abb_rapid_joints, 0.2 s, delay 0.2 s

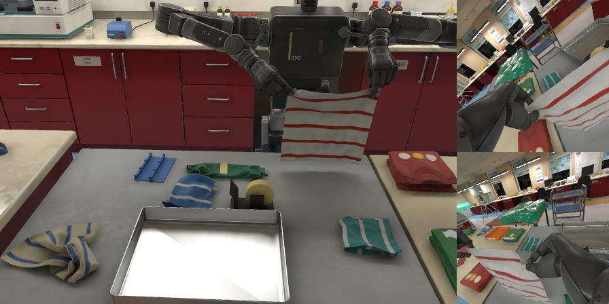R joints 125 62 -122 125 64 -20 101, 462 -100 1082, 4 79 -61, 100 1 8, 0, tips 14 39 125, 17 51 126, 6 45 63, -10 43 56, -22 42 51. L joints 106 48 -83 127 61 -88 78, 458 150 1080, 17 0 -99, -99 -1 -17, 0, tips 16 -41 122, 17 -53 124, 7 -45 63, -10 -43 56, -22 -42 51. Torso joints 277. Base. Camera 1577 -237 1520, -86 -4 -51, -4 100 0
T_ROB_R: MoveAbsJ [124.9,62.1,-122.0,124.9,64.1,-19.6,101.2], vmax, fine, tool0;
T_ROB_R: g_MoveTo 0.0;
T_ROB_R: Set_thumb [14.5,39.3,125.4];
T_ROB_R: Set_index [16.7,51.3,125.6];
T_ROB_R: Set_middle [6.3,44.8,62.6];
T_ROB_R: Set_ring [-9.9,42.8,55.8];
T_ROB_R: Set_little [-21.7,41.6,51.0];
T_ROB_L: MoveAbsJ [105.7,48.5,-83.2,126.9,60.7,-88.5,77.9], vmax, fine, tool0;
T_ROB_L: g_MoveTo 0.0;
T_ROB_L: Set_thumb [15.8,-40.7,122.5];
T_ROB_L: Set_index [16.8,-53.3,123.8];
T_ROB_L: Set_middle [6.5,-45.0,62.7];
T_ROB_L: Set_ring [-10.2,-43.0,55.9];
T_ROB_L: Set_little [-22.0,-42.2,50.9];
Set_torso [276.5];
Set_base [0.0,0.0,0.0];

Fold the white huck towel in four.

T_ROB_R: MoveAbsJ [119.9,60.9,-121.3,122.8,60.8,-18.3,102.6], vmax, fine, tool0;
T_ROB_R: Set_thumb [16.1,56.2,119.6];
T_ROB_R: Set_index [19.2,37.3,120.4];
T_ROB_R: Set_middle [6.3,44.8,63.0];
T_ROB_R: Set_ring [-10.3,42.4,55.8];
T_ROB_R: Set_little [-21.4,41.5,51.0];
T_ROB_L: MoveAbsJ [102.3,48.4,-84.8,125.7,58.1,-86.4,77.7], vmax, fine, tool0;
T_ROB_L: Set_thumb [16.8,-48.0,119.9];
T_ROB_L: Set_index [18.0,-46.3,120.8];
T_ROB_L: Set_middle [6.5,-45.0,62.6];
T_ROB_L: Set_ring [-10.7,-42.8,55.2];
T_ROB_L: Set_little [-21.4,-41.5,51.5];
Set_base [0.0,-0.2,0.0];
